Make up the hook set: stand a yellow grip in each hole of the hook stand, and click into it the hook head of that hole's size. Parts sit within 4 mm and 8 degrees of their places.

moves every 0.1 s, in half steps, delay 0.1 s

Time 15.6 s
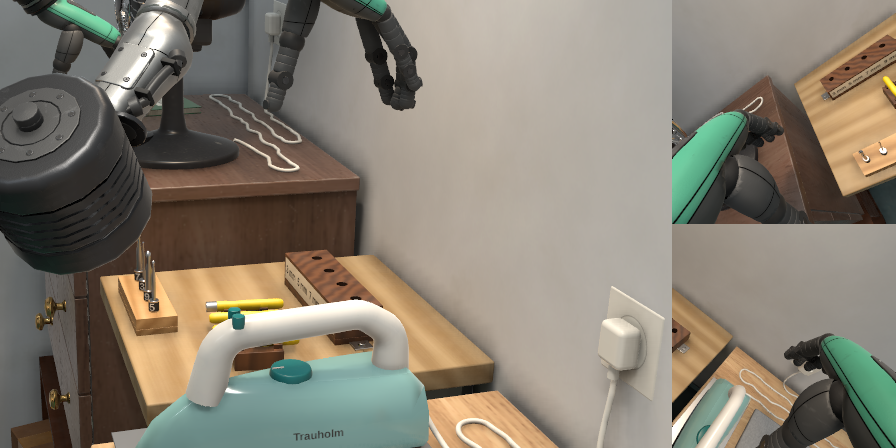C518 R501542478499600500591501541096t515488623i521606624m504606625r487607622l472604602e458540400 L423565578499600500409499459096t515512623i521394624m504394625r488393622l472396602e334566581

hold
B501495494
B505483479
B509468461
B512456448
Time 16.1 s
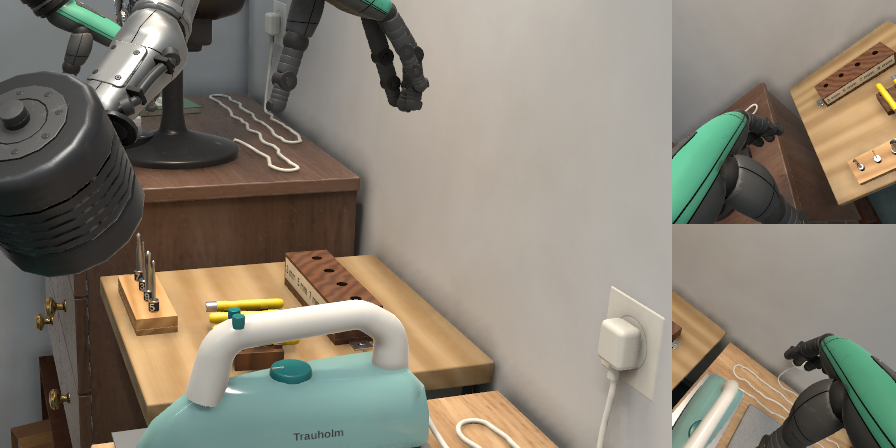C518 R503541471500600499593500538096t515488623i521606624m504606625r487607622l472604602e459540396 L430565573500600499407500463096t515512623i521394624m504394625r488393622l472396602e339566579

B512453444
L503496492 B511458450
B507471465
B503487484
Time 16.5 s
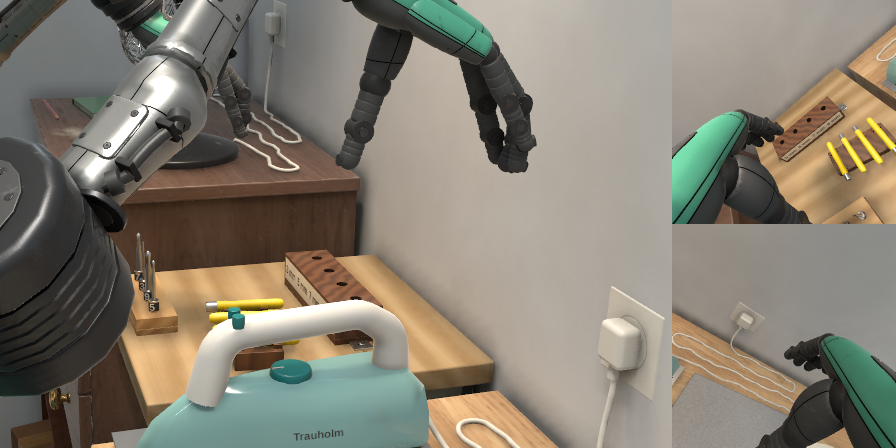C518 R518543428499600501597501523096t515488623i521606624m504606625r487607622l472604602e460540364 L461565541499600501403499477096t515512623i521394624m504394625r488393622l472396602e370566564

hold
hold
hold
hold
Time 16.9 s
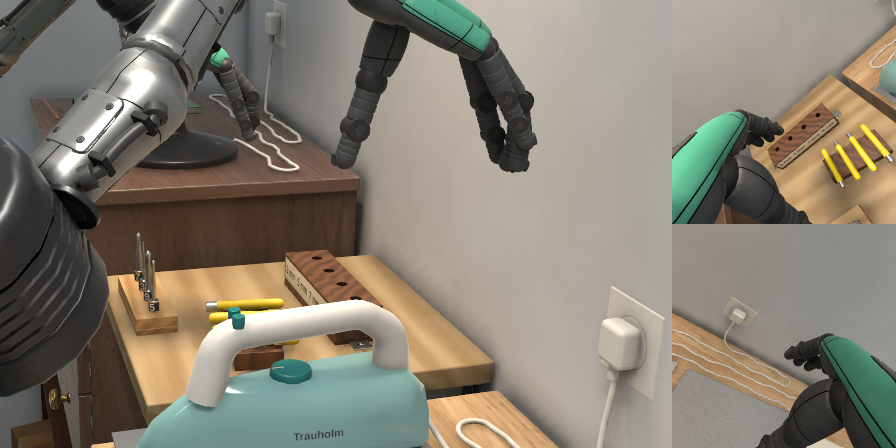C518 R517542428499600500598501522096t515488623i521606624m504606625r487607622l472604602e460540359 L461565541499600500402499479096t515512623i521394624m504394625r488393622l472396602e375566561

hold
hold
hold
hold
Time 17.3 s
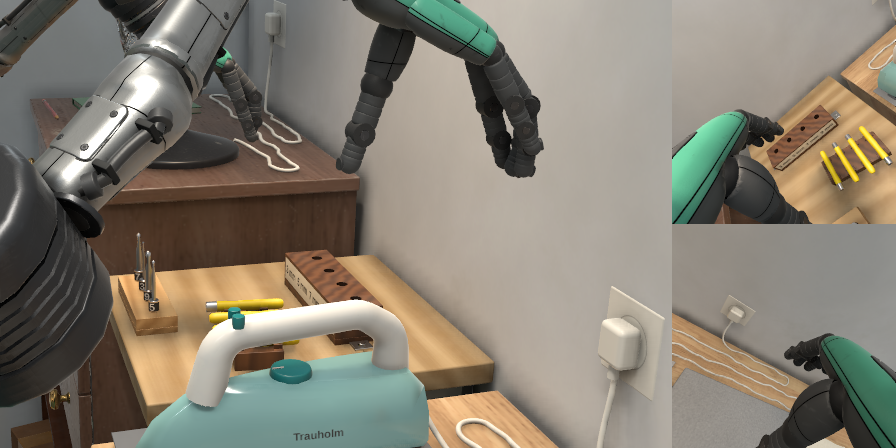C518 R517542426499600500598501522096t515488623i521606624m504606625r487607622l472604602e460540359 L462565539499600500402499479096t515512623i521394624m504394625r488393622l472396602e375566561

hold
hold
Lm500501500
Li498500500m500515500r500508501l500501501
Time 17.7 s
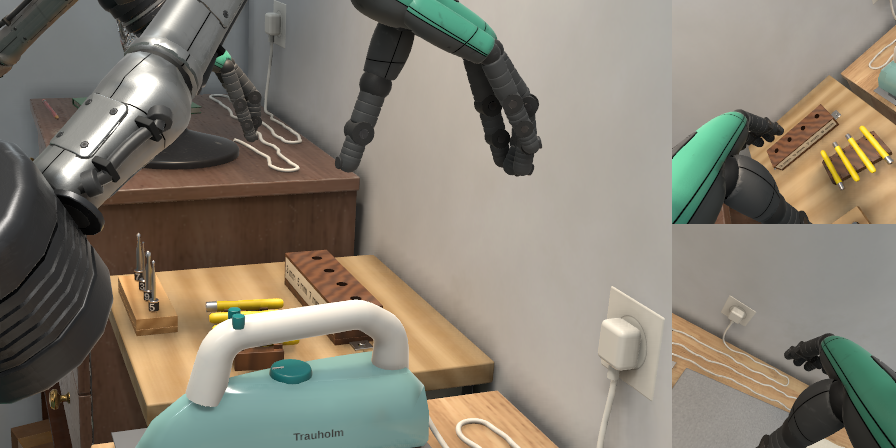C518 R517542426499600500598501522096t515488623i521606624m504606625r487607622l472604602e460540359 L462565539499600500402499479096t515512623i521394624m504394625r488393622l472396602e375566561

Li496500500m500547485r500538496l502520507
Li495500500m501555465r502563471l505552499
Lm502542453r502554450l507563471
Li498500500m502518464r503527451l505542452
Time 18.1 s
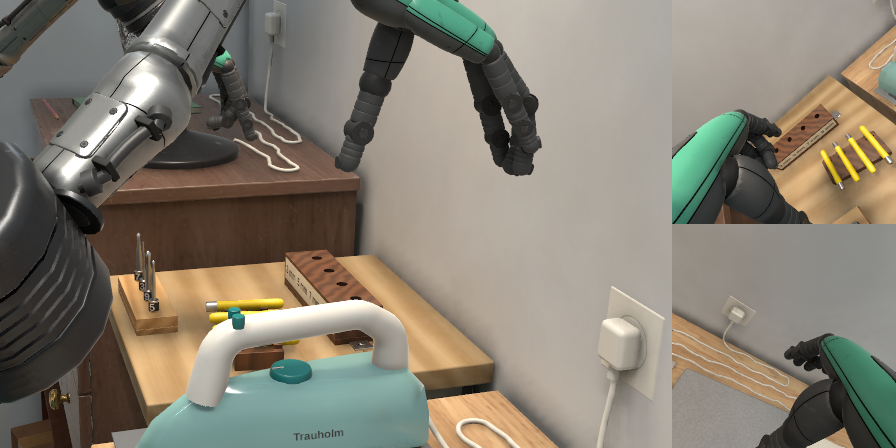C518 R517542426499600500598501522096t515488623i521606624m504606625r487607622l472604602e460540359 L462565539499600500402499479077t515512623i517395624m505446602r488446607l475433608e375566561

hold
Lm501502494l500500484
Ll501500498
L500504500500494500500t500495501i500505501m500500499r500500498l500500497
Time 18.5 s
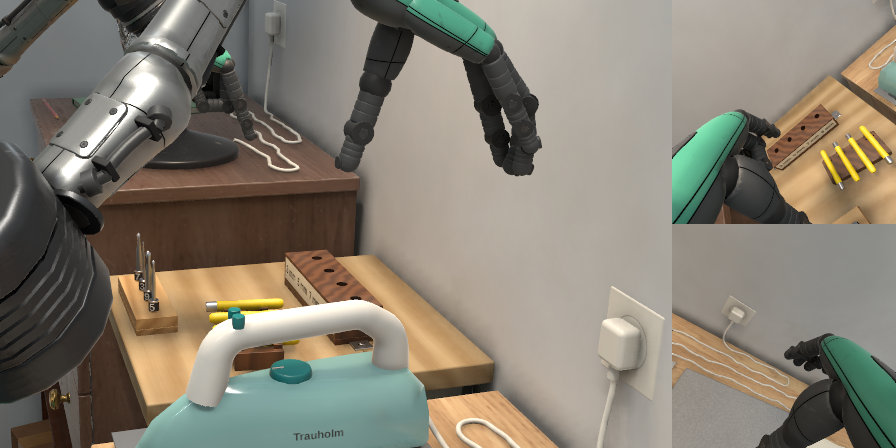C518 R517542426499600500598501522096t515488623i521606624m504606625r487607622l472604602e460540359 L462565539499600500402499479072t515512623i516395624m506456575r490460567l478461562e375566561

L500514500500484498500t500489501i500511501l500499497
L500526500498474498500t500488501i500511501r500500499
L502534500498466498500t500487500i500512500
L502538500498462498500t500488500i500513500
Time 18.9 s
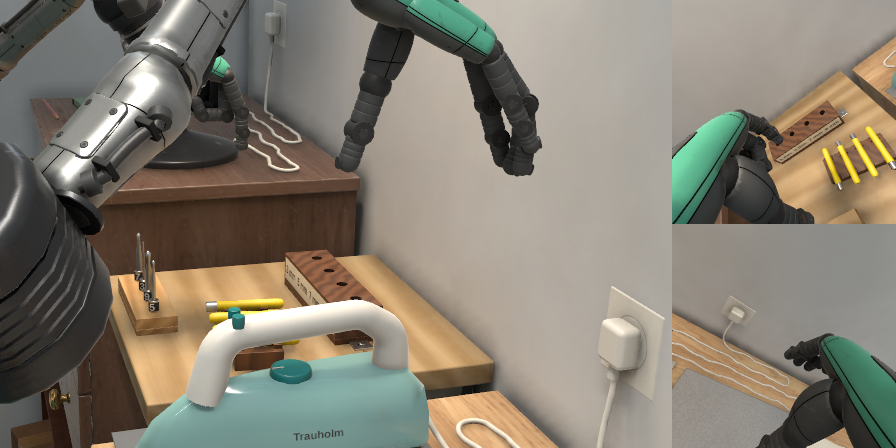C518 R517542426499600500598501522096t515488623i521606624m504606625r487607622l472604602e460540359 L462570540500600499407500462052t515499624i516408625m506456574r490460566l478461560e374567561

L502538500498462496500t500487500i500513500
L502538500498460498500t500486500i500513500
L502538500498460498500t500488500i500512500
L502538500498462498500t500490500i500512500
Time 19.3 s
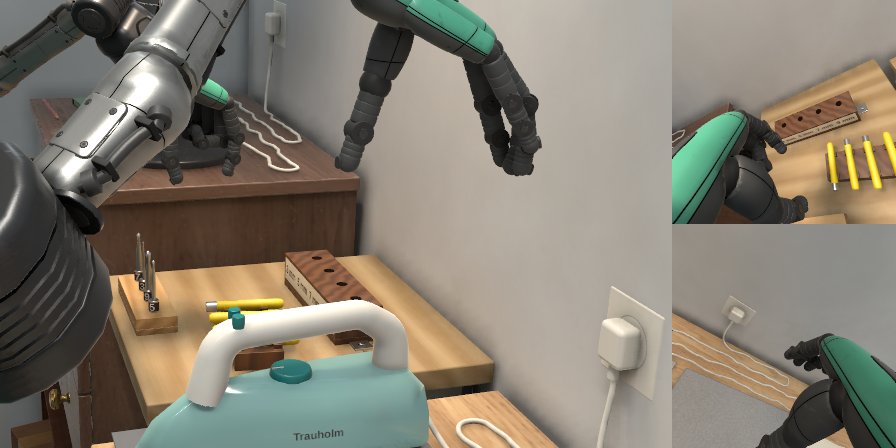C518 R517542426499600500598501522096t515488623i521606624m504606625r487607622l472604602e460540359 L463577540503600498420501440031t515485624i516422625m506456574r490460566l478461560e374569560

L502538502500462498500t500492500i500511500
L502538500500462498500t500491500i500504500
L502538500498460496500t500497500i499504500
L502538500498460496500t500497500e516506495
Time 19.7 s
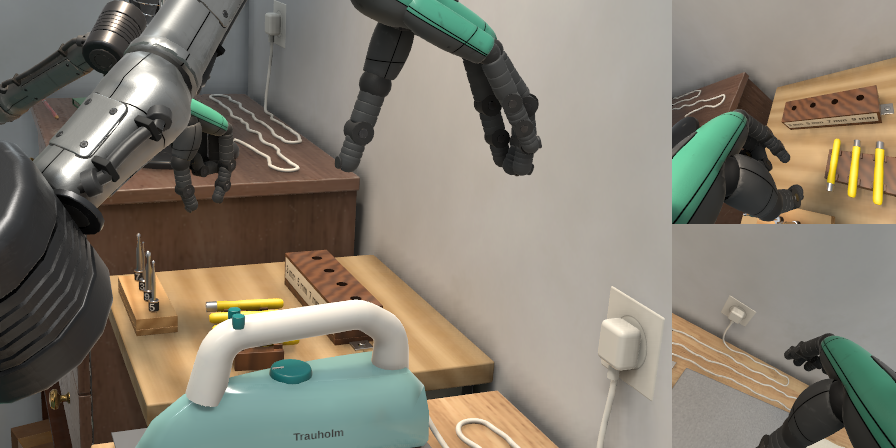C518 R517542426499600500598501522096t515488623i521606624m504606625r487607622l472604602e460540359 L463585540505600499440502420015t515474624i516433625m506456574r490460566l478461560e377573559

L500538500498462498500t500497499i500505499e516498497
L500536500498462498500t501485496i502515496m500500498r500500498l501500498e518498498
L502538500498460498500t500498500i500502500m499500500r499500500l501500500e520496498
L504538500498460498500t500492498i501508498m500500498r500500498l500500499e522482500
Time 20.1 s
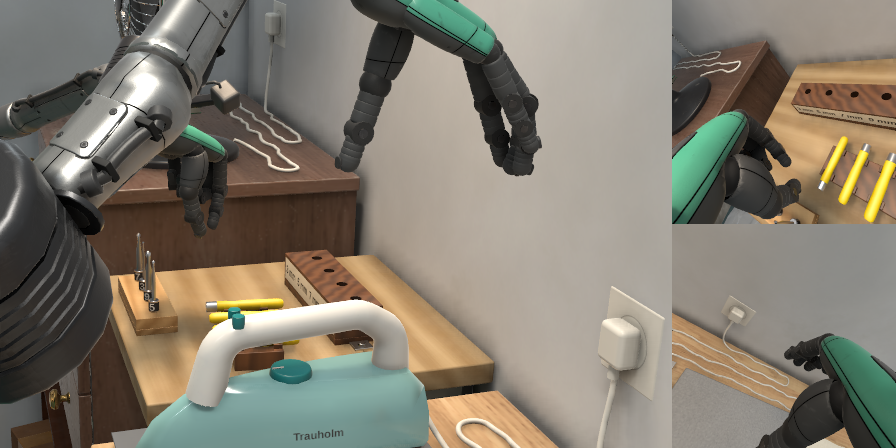C518 R517542426499600500598501522096t515488623i521606624m504606625r487607622l472604602e460540359 L464594540508600499466502406002t516466623i516443623m506456573r490460565l479461559e381574558

L502538500498462498500t499507502i499491502m500500501r500500501l500500501e520468504
L500536500498462498500e522460506
L502536500498460498500e524460506
L502536500498462498500e526466500
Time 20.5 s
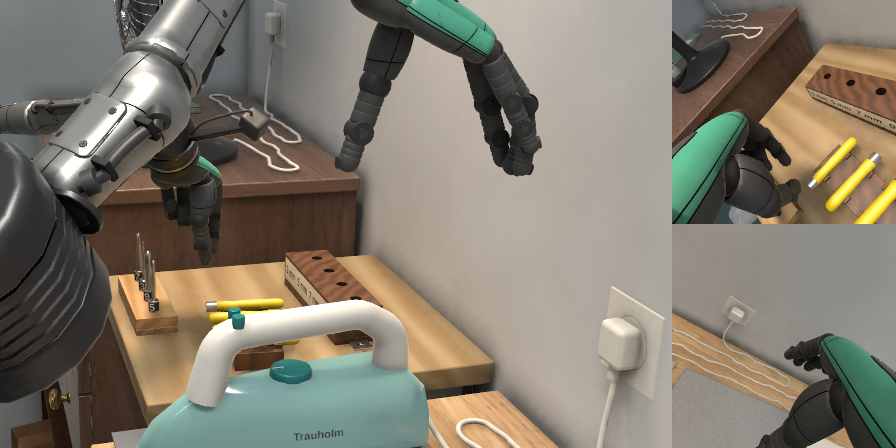C518 R517542426499600500598501522096t515488623i521606624m504606625r487607622l472604602e460540359 L464603540510600501498501400010t515471624i516436625m506456574r490460566l479461560e387566558

L502534500498466498500e522476498
L500526500498474498500e518484498
L500518500498482498500e514490497
L500510500498488500500e508494499
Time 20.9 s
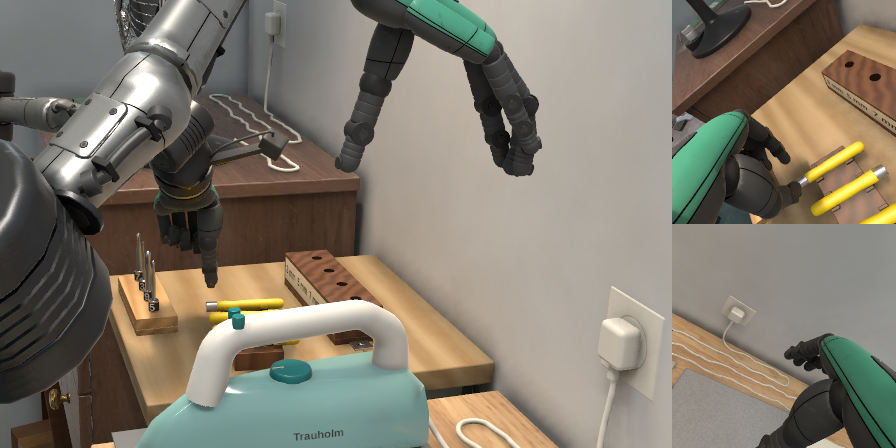C518 R517542426499600500598501522096t515488623i521606624m504606625r487607622l472604602e460540359 L465608540511599503516501401011t515472624i515435625m506456574r490460566l479461560e391563558

L500504500500494500500e506494499
Le502494500
hold
hold
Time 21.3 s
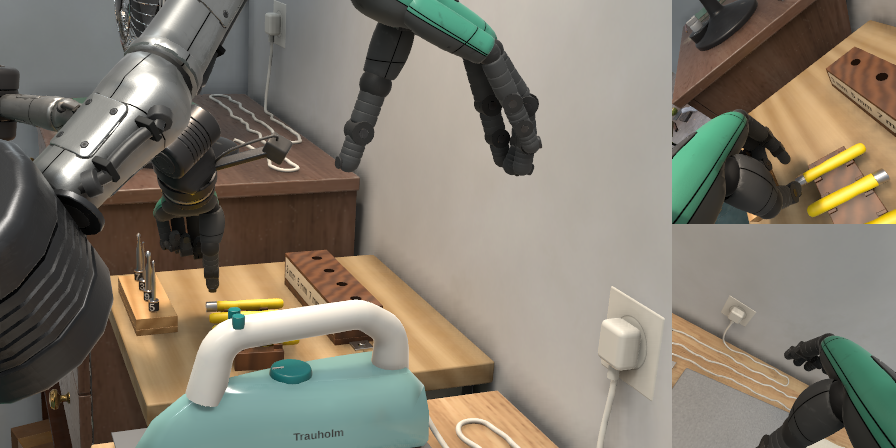C518 R517542426499600500598501522096t515488623i521606624m504606625r487607622l472604602e460540359 L465609540511599503520501402011t515472624i515435625m506456574r490460566l479461560e392562558

hold
L500522500
L500544500
L500546500
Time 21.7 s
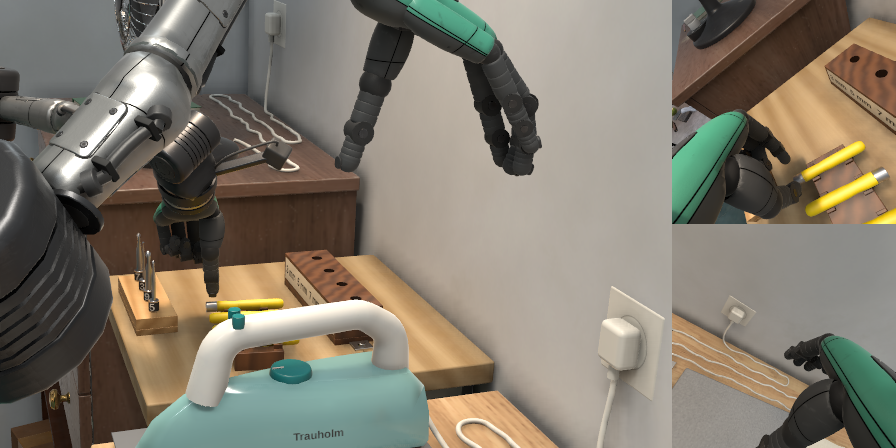C518 R517542426499600500598501522096t515488623i521606624m504606625r487607622l472604602e460540359 L465612540511599503520501402011t515472624i515435625m506456574r490460566l479461560e392562558

L500532500
hold
L500504498
hold
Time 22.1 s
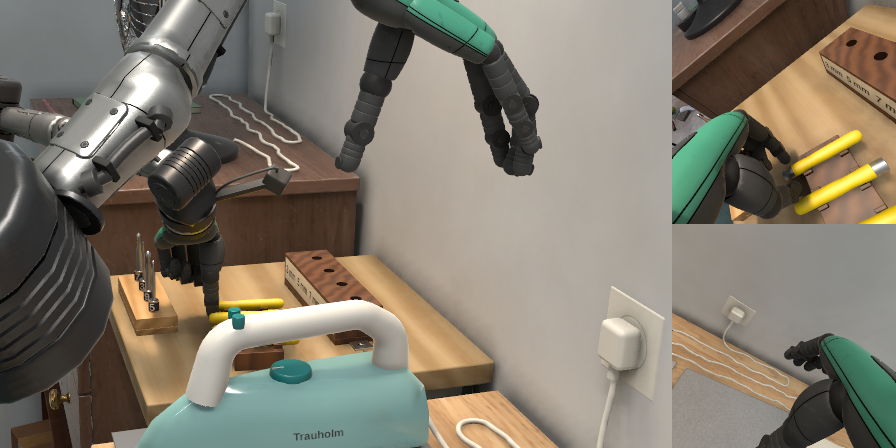C518 R517542426499600500598501522096t515488623i521606624m504606625r487607622l472604602e460540359 L465618540511599503520501402011t515472624i515435625m506456574r490460566l479461560e392564557

L500500500498500500500
hold
hold
Lt500496500i500502500
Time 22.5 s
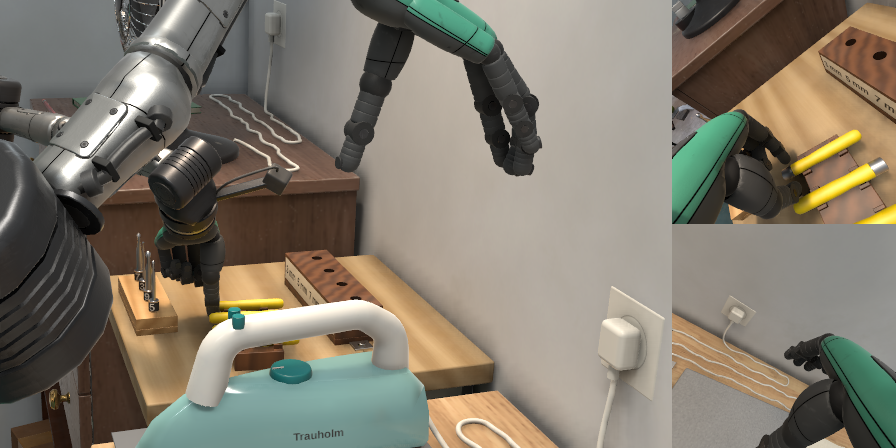C518 R517542426499600500598501522096t515488623i521606624m504606625r487607622l472604602e460540359 L465618540511599502520500402011t515472624i515435625m506456574r490460566l479461560e392564557

Lt500494500i500504500
Li500504500
Lt500495500i500504500
Lt500496500i500504500
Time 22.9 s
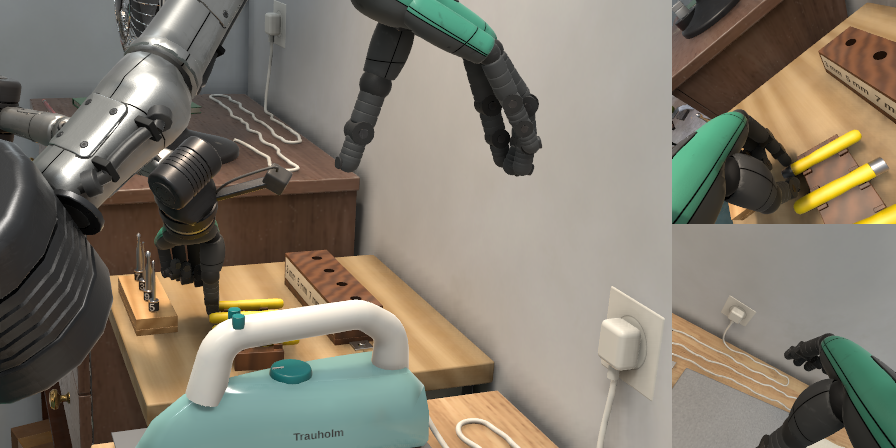C518 R517542426499600500598501522096t515488623i521606624m504606625r487607622l472604602e460540359 L465618540511599502520500402004t515467624i516439625m506456574r490460566l479461560e392564557

Lt500496500i500504500
Lt500498499i500501499
Li500501499m500500499r500500499l500500499
L498494500
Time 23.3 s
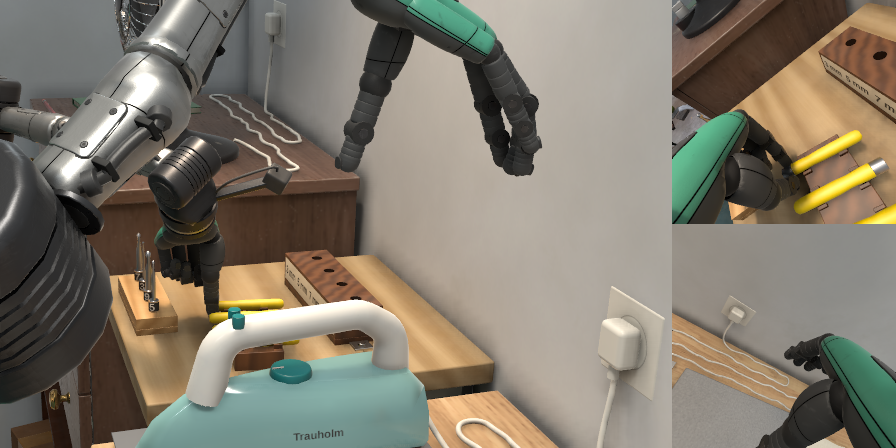C518 R517542426499600500598501522096t515488623i521606624m504606625r487607622l472604602e460540359 L465618540511599502520500402002t515465625i516440625m506456574r490460566l479461560e392564557

L498470500
L500442500m500500499r500500499l500500499
L500418500e504460504
L500408500e508432505
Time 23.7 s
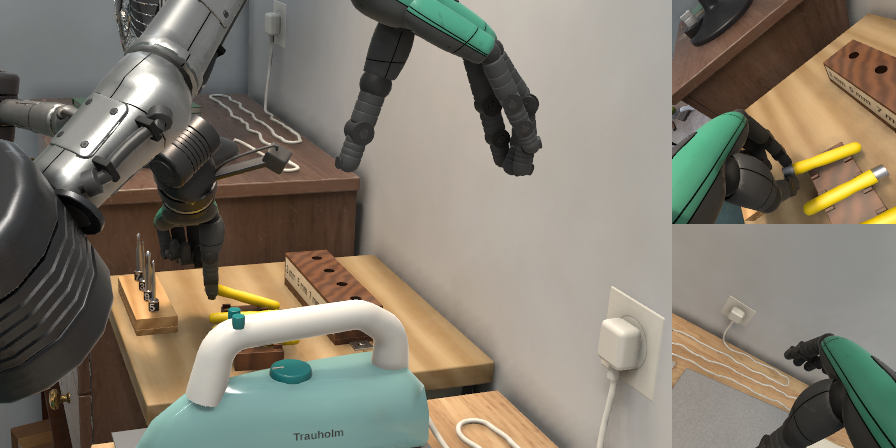C518 R517542426499600500598501522096t515488623i521606624m504606625r487607622l472604602e460540359 L465608540511599502520500402002t515465624i516440625m506456573r490460564l478461558e392560558

L500414498e504426504
L500432498e500438502
L500454500e502458498
L498472500e498472500
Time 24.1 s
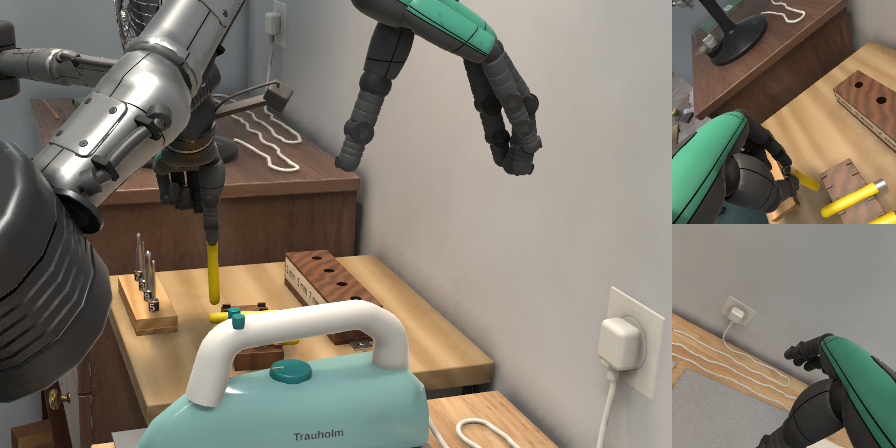C518 R517542426499600500598501522096t515488623i521606624m504606625r487607622l472604602e460540359 L465594540511599502520500402002t515465624i516440625m506456573r490460564l478461558e392549558

L500486500e500488500
hold
hold
hold
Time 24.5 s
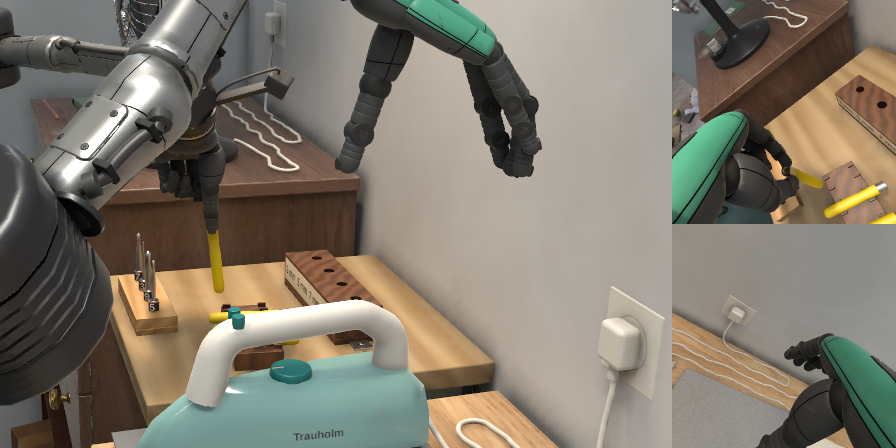C518 R517542426499600500598501522096t515488623i521606624m504606625r487607622l472604602e460541359 L465591540511599502520500402002t515465624i516440625m506456573r490460564l478461558e392546558

L513496517500508502500t501497499i501503499m500501499
L529494535501518506500t501496499i501504499m500500498r500499498l501500498
L544492550501526510500m500500497
L551492557501530510500i500504499m500500497r500500497l501499498
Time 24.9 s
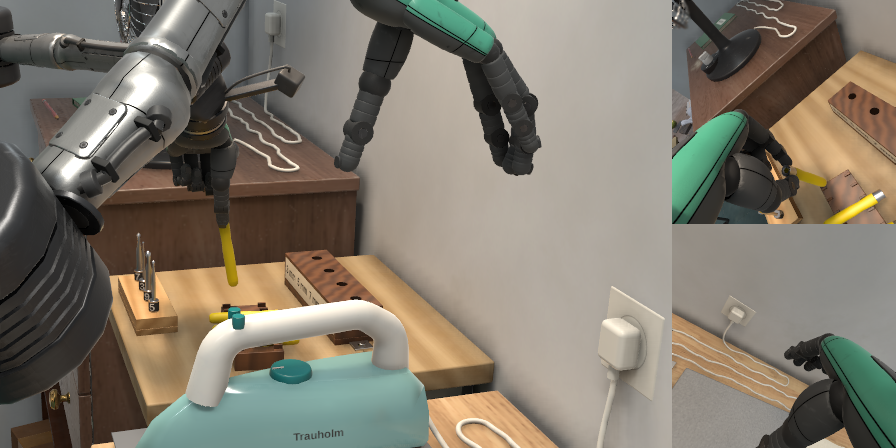C518 R517542426499600500598501522096t515488623i521606624m504606625r487607622l472604602e460540359 L469591545508600502512501401001t515465624i516441625m506456571r490459563l479461557e392546558

L555490561503532510500t500496499m500500497r500499498l500499498
L555488561503532510500
L553490559503532510500r500499499
L551492557503532510500e521488490
